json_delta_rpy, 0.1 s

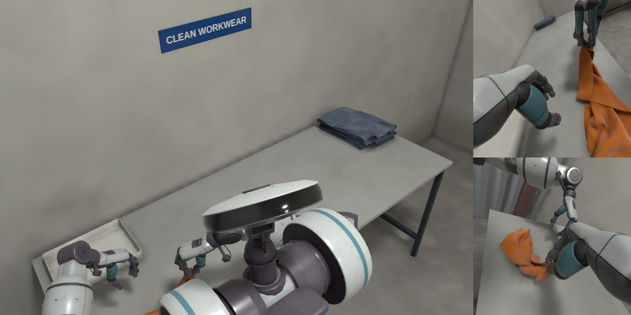R 469 8 992, 11 16 -98, 58 79 20, 2, tips 21 43 154, 31 62 155, 6 70 155. L 608 204 959, -14 -6 -99, -34 94 -1, 46, tips 22 -25 153, 30 -91 154, 6 -92 154. Base. Camera -426 368 2176, 68 -45 -58, -58 -81 -4

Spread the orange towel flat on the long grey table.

{"right": {"position": {"x": 0.1, "y": -2.0, "z": 0.7}, "rotation": {"roll": 0.1, "pitch": -0.2, "yaw": -0.7}, "grip": 0.00}}
